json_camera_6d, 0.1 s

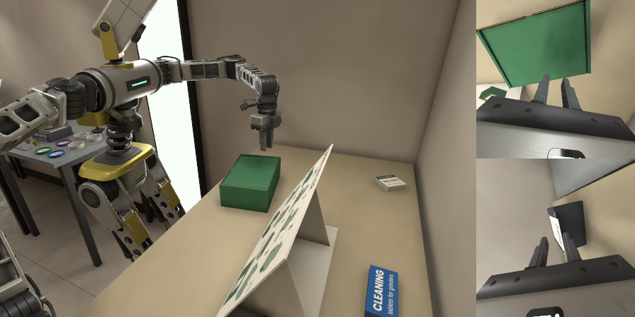R -188 340 362, 83 41 -38, -18 83 52, 30. L 98 -44 954, 4 90 43, 68 -35 65, 24. Base. Camera 548, -4 -90 -43
{"right": {"position": [-0.188, 0.340, 0.362], "rotation": [-0.537, 0.365, -0.761, -0.175, 0.833, 0.524], "gripper": 0.030}, "left": {"position": [0.098, -0.044, 0.954], "rotation": [-0.736, -0.266, 0.622, 0.675, -0.346, 0.652], "gripper": 0.024}, "base": [0.000, 0.000, 0.000]}

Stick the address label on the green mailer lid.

{"right": {"position": [-0.167, 0.352, 0.356], "rotation": [-0.539, 0.363, -0.760, -0.173, 0.835, 0.522], "gripper": 0.030}, "left": {"position": [0.098, -0.044, 0.955], "rotation": [-0.736, -0.265, 0.622, 0.675, -0.345, 0.652], "gripper": 0.024}, "base": [0.000, 0.000, 0.000]}
